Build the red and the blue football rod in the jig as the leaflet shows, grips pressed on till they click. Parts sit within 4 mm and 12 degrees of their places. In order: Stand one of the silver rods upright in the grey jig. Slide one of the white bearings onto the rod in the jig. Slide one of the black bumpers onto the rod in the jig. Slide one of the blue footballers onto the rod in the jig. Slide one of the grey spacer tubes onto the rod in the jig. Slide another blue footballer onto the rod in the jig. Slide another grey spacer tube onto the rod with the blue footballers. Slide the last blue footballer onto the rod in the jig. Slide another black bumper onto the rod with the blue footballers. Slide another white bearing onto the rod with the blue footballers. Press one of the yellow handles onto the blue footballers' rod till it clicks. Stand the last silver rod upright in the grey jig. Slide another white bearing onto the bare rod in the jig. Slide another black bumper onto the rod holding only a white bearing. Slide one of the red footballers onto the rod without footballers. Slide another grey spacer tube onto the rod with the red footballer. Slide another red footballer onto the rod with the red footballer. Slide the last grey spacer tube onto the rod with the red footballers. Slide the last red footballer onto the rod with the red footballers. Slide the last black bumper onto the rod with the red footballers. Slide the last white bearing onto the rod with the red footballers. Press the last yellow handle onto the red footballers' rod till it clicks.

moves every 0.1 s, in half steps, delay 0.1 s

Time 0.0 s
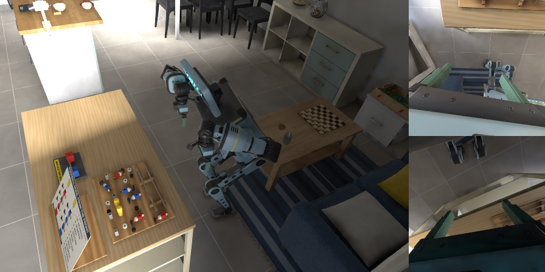C545 R486787568499600500529501404110e465757637 L519783489499600500470500595110e594746477

hold
R500496500 L500496500
R500490500e495504493 L500490500e500494496
R502480501e490504488 L502480501e499486493
R502470501e495492488 L502470501e501474494
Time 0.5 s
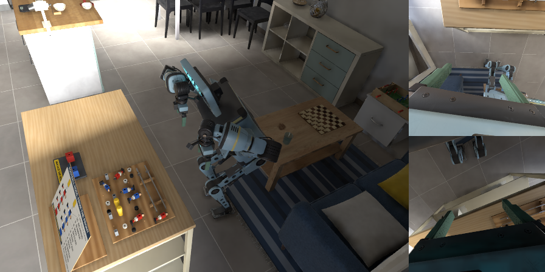C545 R486786568499600500529501404110e465757636 L519781489499600500470500596110e594746477

R502460501e498482490 L502462501e501466498
R500454500e501476489 L500454500499500502500e500462500
R500450500499500502500e503474490 L500450500e499460502
R500454500e504470493 L500454500e499460502
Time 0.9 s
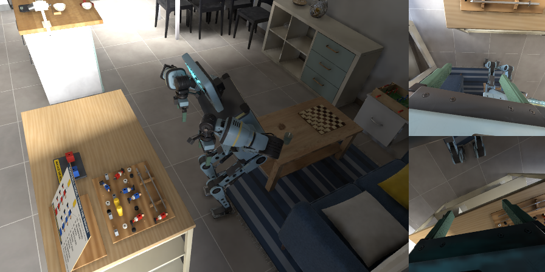C545 R486776568499600500529501404110e464754634 L519771489498600500470500596110e594739476

R500458500e505470496 L500456500e499460502
R500462500e505470496 L500462500e500462500
R500462500e505470496 L500462500e500462500
R500462500e504468497 L500462500e502462501
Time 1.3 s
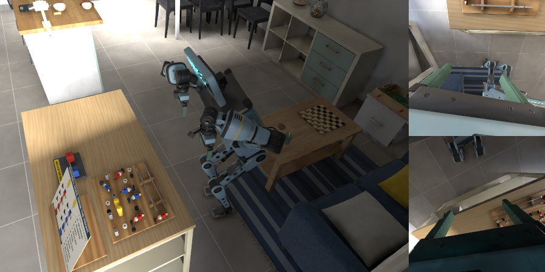C545 R487766568499600500529500404110e465747633 L519762489498600500470500596110e594730477

R500460500e505466498 L500460500e501460503
R500460500e505466498 L500460500e502460501
R500458500e507462499 L500458500e502458501
R500460500e506460501 L500460500e502458501
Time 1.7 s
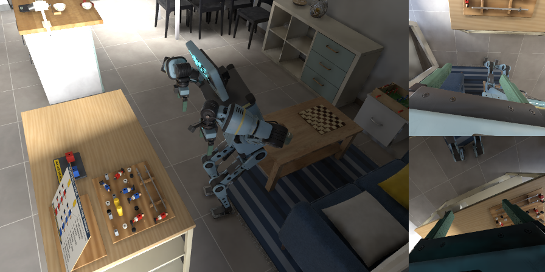C545 R487757568499600500529500404110e466739632 L520753489498600500470500596110e594721477

R502458501e508458502 L500458500e504458502
R502456501e508458502 L503456499e504458502
R501456498e509458500 L503456499e505456503
R501458498499500502500e510458503 L500460500499500502500e505454503
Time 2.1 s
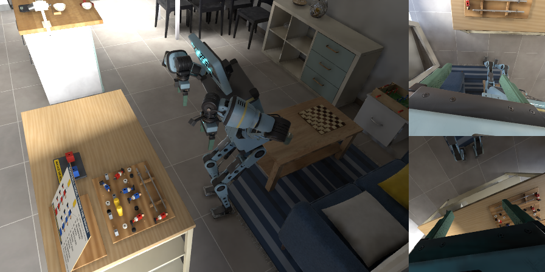C545 R487747568499600500529500404110e468730633 L520743489498600500471500596110e594712478

R500462500e509458505 L500462500e505454503
R502460501e510458503 L502458501e504454502
R500460500e512458504 L500458500e503452504
R500460500e512460504 L500460500e503452504
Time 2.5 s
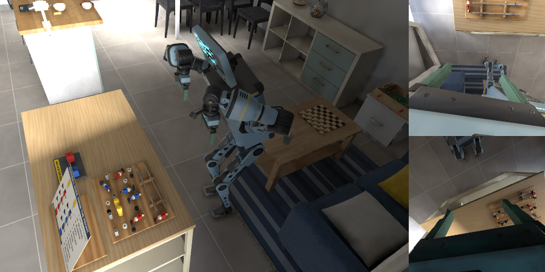C545 R487738568498600500529500404110e470721633 L520734489497600499471500596110e595701478

R500462500e514462503 L500464500e503452504
R498466499e516462504 L500466500e503452504
R498474499501500498500e515466505 L498474499501500498500e503452504
R496484498e512476506 L496484498e499462502
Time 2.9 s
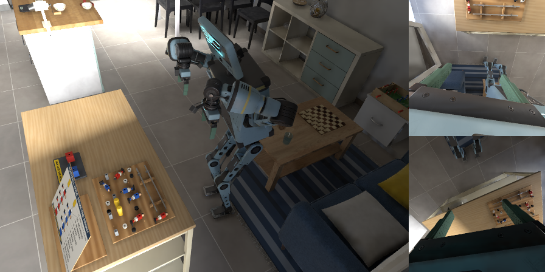C545 R487730568498600500529501404110e473712634 L520726489498600499471500596110e596690479

R494496499501500498500 L494496499e494482499
R496504500 L494502499501500498500e493498496
L498500499
hold
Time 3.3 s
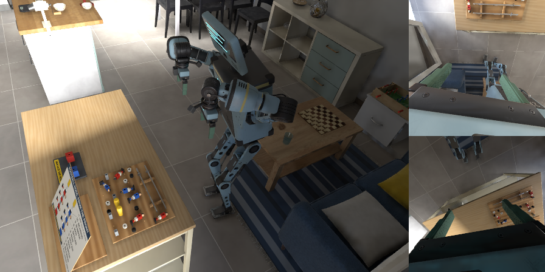C545 R486730568500600501529501404110e475710635 L518725489500600500471500596110e594685479

hold
hold
R500498500 B500499502
B501498506
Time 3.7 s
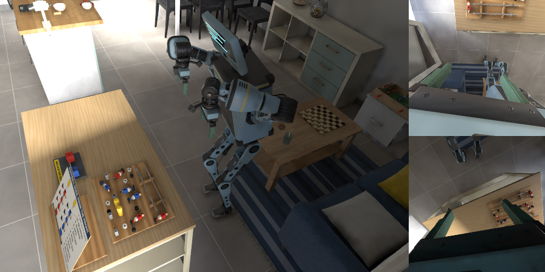C545 R486730568499600501529501404110e475709635 L519725489499600500471500596110e594686479

B502495513
B502492520
B503490527
B504488533
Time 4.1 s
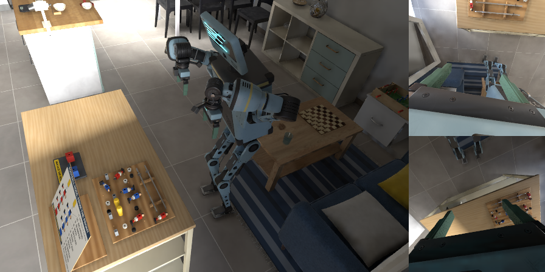C545 R486730566499600501533501405110e472709633 L522725488499600500467500594110e598686482

B504485540
B505483546
B506481551
B507479556
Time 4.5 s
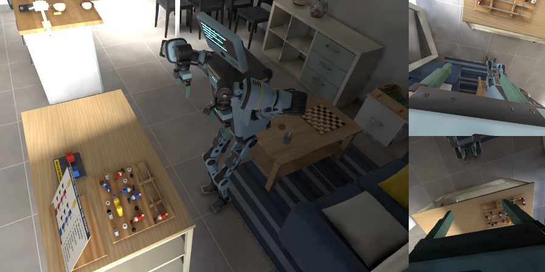C545 R487729561499600501545501411110e465709626 L534725489499600500454500589110e608686491

B508478561
B509476566
B509475570
B509473573
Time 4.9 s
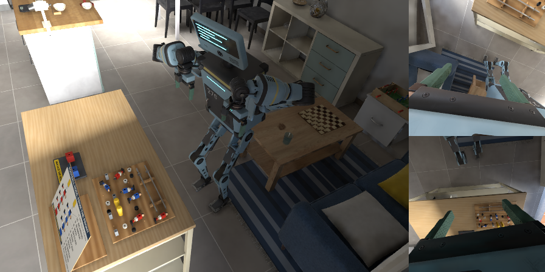C545 R489729555499600500560501420110e456709614 L547725491499600500440500580110e621686508

B510472576
B510471579
B510471581
B511471582
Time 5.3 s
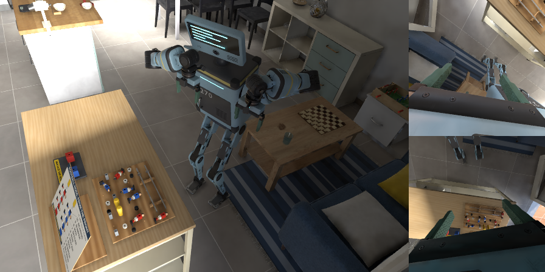C545 R494729547499600500577501436110e448709597 L565725499499600500423500564110e634686532

B511470582
B511470582
B511470582
B511471581
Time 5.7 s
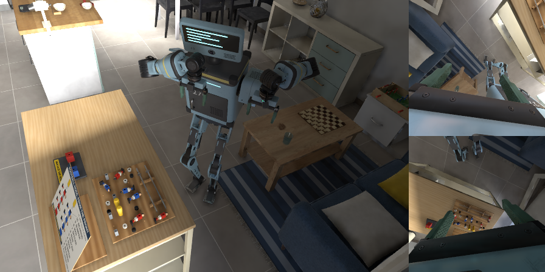C545 R502729539499600500592501460110e444709576 L584725513499600499408499539110e640686560

B510471580
B510472577
B509473574
B509474571
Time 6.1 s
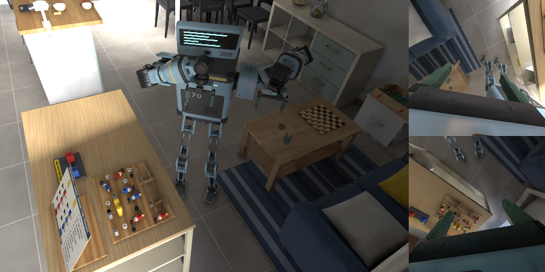C545 R511729534499600500599501484110e445709556 L596725528499600499401499516110e639686589

B508475567
B508477563
B507479558
B506481553
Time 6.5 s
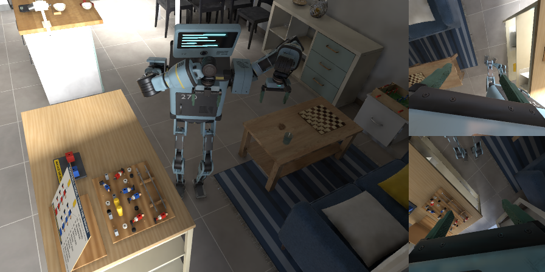C545 R518729532499600499600501504110e450709539 L603725544500600499400500495110e632686612

B506483548
B505485542
B504487535
B503489529
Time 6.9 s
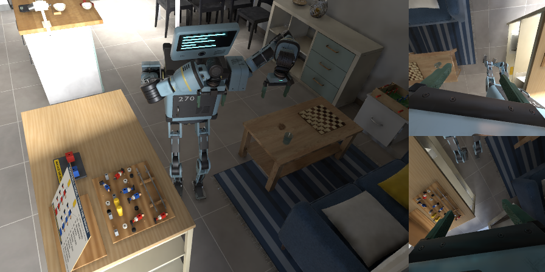C545 R524729531499600499598501518110e456709528 L606725555500600499402500481110e625686628

B503491523
B502494516
B501497509
hold
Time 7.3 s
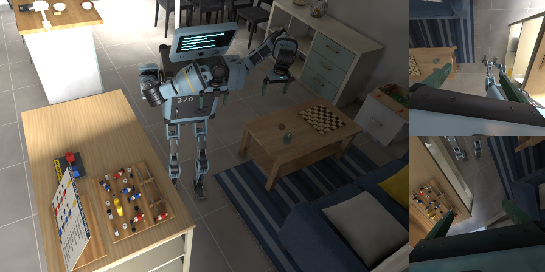C545 R526729531499600499597501524110e459709523 L607725560500600499403500475110e621686635

hold
hold
hold
R481504493500506500460e477494497
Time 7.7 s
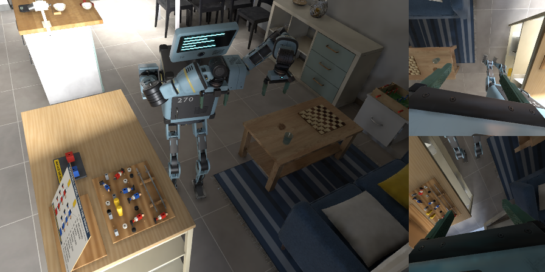C545 R527729531499600499597501525110e459709523 L607725560500600499403500475110e620686635

R460508482502516501460e448484496
R434510471503528499460e415472499
R413516463504538500460e392468506
R398518457504550500460e376458520
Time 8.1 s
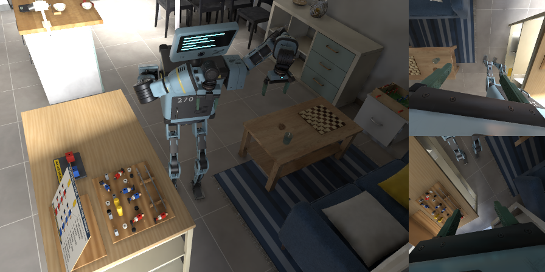C545 R516732526499600501600501509068e448706522 L607725560500600499403500475110e620685635

R393522455504560500466e377470525
R397518455505564498500e391494521
R403518457506564496500e402514515
R409522458506566496500e410522517 Le501502498
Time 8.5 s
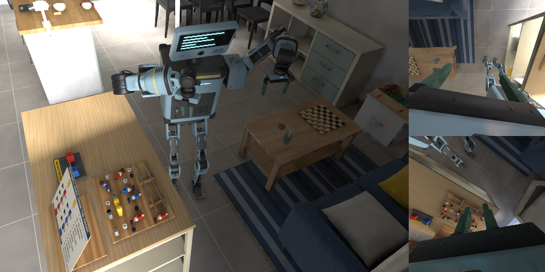C545 R496735518501600504595500470027e422700527 L607725560500600499403500475110e620685636

R413520460505566498500e420522520
R416516462505564498500e425522525
R418516463505564496500
R422514463503564495500
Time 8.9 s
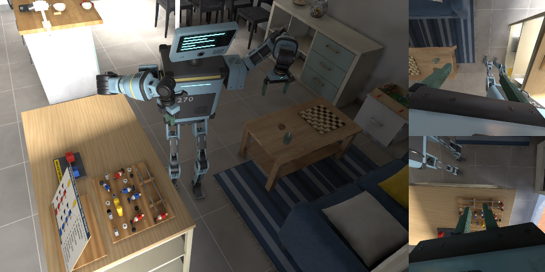C545 R474741508508599507564500423027e403706531 L607725560500600499403500475110e620685635

R422514463503566495500
R422518463503566495500
R424518464501564494500e447524534
R425516462498564495500e451522535
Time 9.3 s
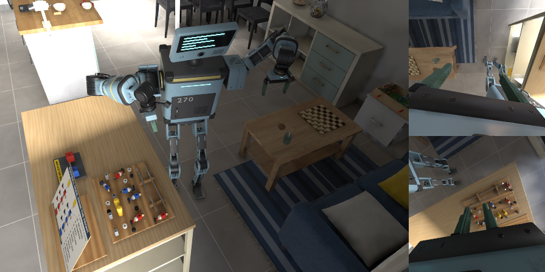C545 R456744500515599503519500402027e389712537 L607725560500600499403500475110e620686635

R425514462498566495500e454528533
R422516463498566495500e459526533
R421518462498564495500e462530530
R422516460496564494500
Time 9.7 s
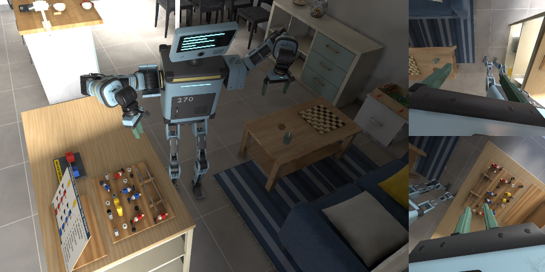C545 R439748492519598494469500405027e378718545 L607725560500600499403500475110e620685635

R419518461496566494500
R417516460496566495500
R414518458496564495500
R412518457495564497500
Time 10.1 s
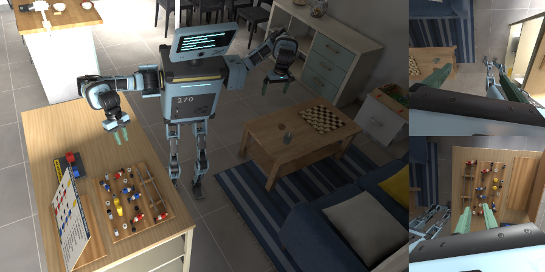C545 R421752483517597482426500432027e371725551 L607725560500600499403500475110e620686635

R407518457495564497500
R402520455495566497500
R396522454494566499500
R392524452493562501500e494506504
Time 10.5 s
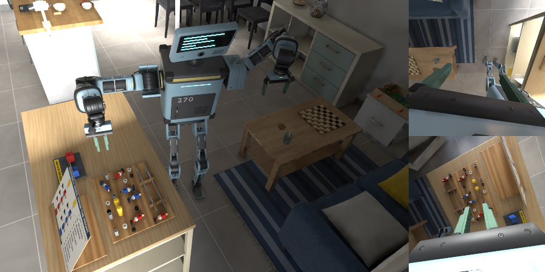C545 R400757473507596472403501477027e368729554 L607725560500600499403500475110e620686635

R389524450493558501500e499498497
R387524449493552501500
R390524451495544502500
R399524456497526501500
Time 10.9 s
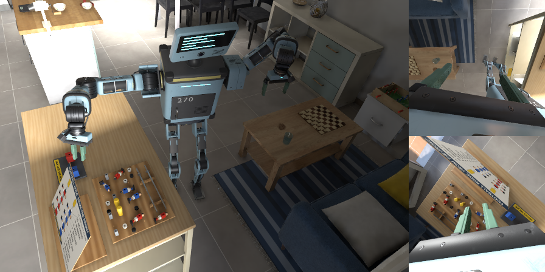C545 R375762462494594467402500519027e368730554 L607725560500600499403500475110e620686635

R413520460
R437516470
R462510478
R483504489
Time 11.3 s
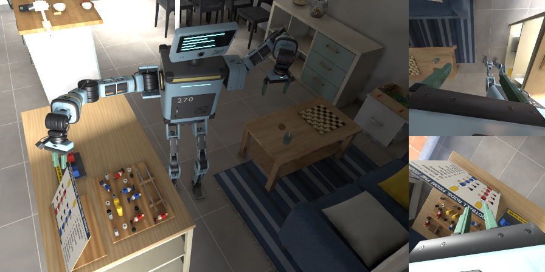C545 R358767455492594468404501527027e372730548 L607725560500600499403500475110e620686635

R497500496499500502500
hold
hold
R500500500
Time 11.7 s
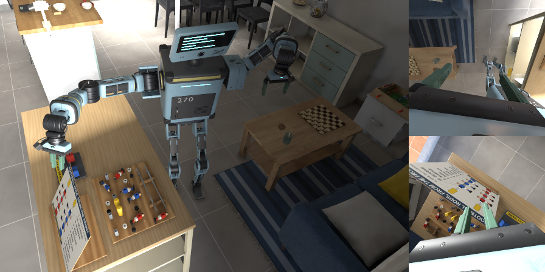C545 R356767454491594467404500527027e373729546 L607725560500600499403500475110e620686635

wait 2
R508486502503498499500
R521474506504496500500
R550486516507492499500
R575510525511488496500e490498515
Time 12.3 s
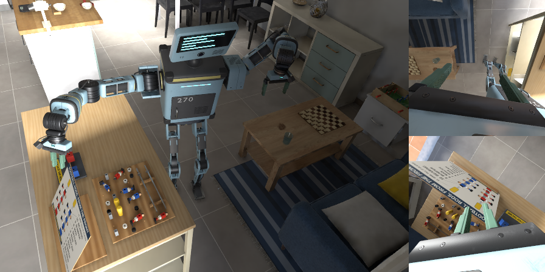C545 R358764455491595469403500525027e374728546 L607725560500600499403500475110e620686635

R592534531516484495500
R605552536522480496500
R609566537526476497500
R607568536528474498500
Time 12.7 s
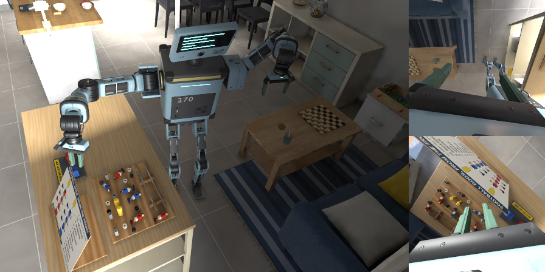C545 R378770461497598479401500513027e372729548 L607725560500600499403500475110e620685635

R604570537530472499500e523504469
R604572539530470499500e529498465
R602572538531470500500
R600570537530470502500
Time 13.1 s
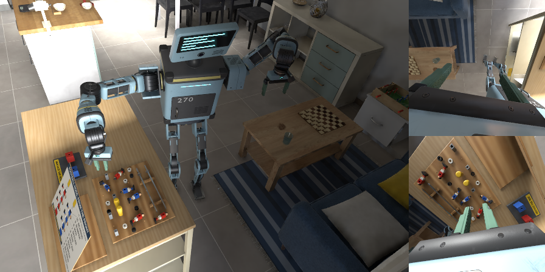C545 R401786470499600500400499492027e377730542 L607725560500600499403500475110e620686635

R597576538529472506500
R596574536528472507500
R595574535528474507500
R593574534523476507500e575522446
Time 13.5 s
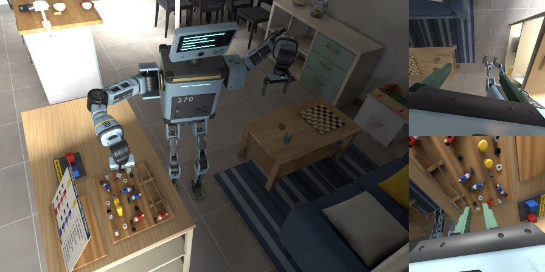C545 R423801478492597522405499470027e389733530 L607725560500600499403500475110e620685635

R591576533519478507500e579526450
R590576530517482506500e583534455
R583572526513488505500
R571572525507492504500
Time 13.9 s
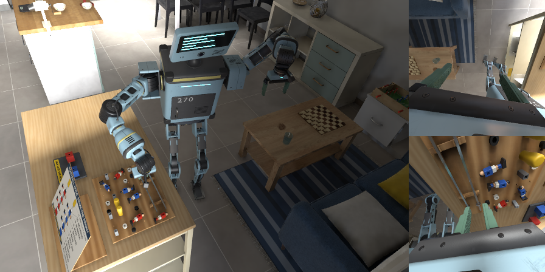C545 R443818485482592535411500454027e406739519 L607725560500600499403500475110e620685635

R546556515
R523538507
R510520503
hold
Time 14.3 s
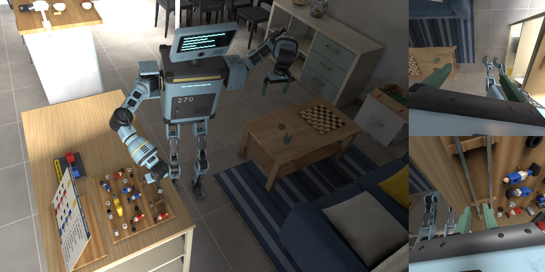C545 R454831488478590537413499451027e417747516 L607725560500600499403500475110e620686635

hold
R500500500
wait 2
R502520501
R504540500
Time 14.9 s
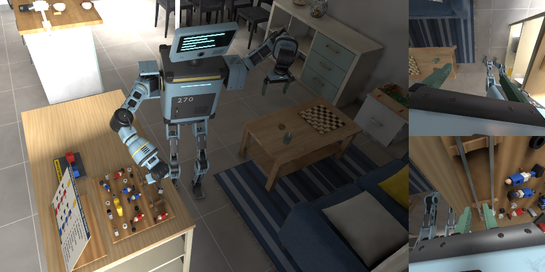C545 R454831488479590537413499451027e417747516 L607725560500600499403500475110e620686635

R504554500503502499500
R501556498
R500546500500500500500
R500530500
